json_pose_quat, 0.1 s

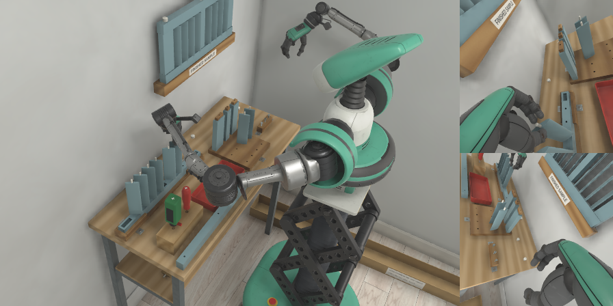R 398 -480 318, 0 0 -100, 70 72 0, 37, tips 14 21 124, 24 73 125, 6 74 126, -10 40 66, -22 39 60. L 562 178 219, -3 -1 -100, -48 88 0, 16, tips 15 -32 124, 23 -63 125, 6 -62 125, -10 -40 67, -22 -39 60. Base. Camera -171 1174 1291, 33 -66 -68, -86 -50 6
{"right": {"position": [0.398, -0.480, 0.318], "rotation": [0.002, 0.377, 0.926, -0.001], "gripper": 0.037, "thumb": [0.014, 0.021, 0.124], "index": [0.024, 0.073, 0.125], "middle": [0.006, 0.074, 0.126], "ring": [-0.010, 0.040, 0.066], "little": [-0.022, 0.039, 0.060]}, "left": {"position": [0.562, 0.178, 0.219], "rotation": [0.015, 0.246, -0.969, 0.004], "gripper": 0.016, "thumb": [0.015, -0.032, 0.124], "index": [0.023, -0.063, 0.125], "middle": [0.006, -0.062, 0.125], "ring": [-0.010, -0.040, 0.067], "little": [-0.022, -0.039, 0.060]}, "base": [0.000, 0.000, 0.000]}

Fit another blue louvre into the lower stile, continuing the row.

{"right": {"position": [0.398, -0.481, 0.318], "gripper": 0.038, "little": [-0.021, 0.039, 0.060]}, "left": {"position": [0.558, 0.169, 0.239], "thumb": [0.016, -0.031, 0.124], "index": [0.023, -0.062, 0.126], "middle": [0.007, -0.063, 0.126], "little": [-0.021, -0.039, 0.060]}}
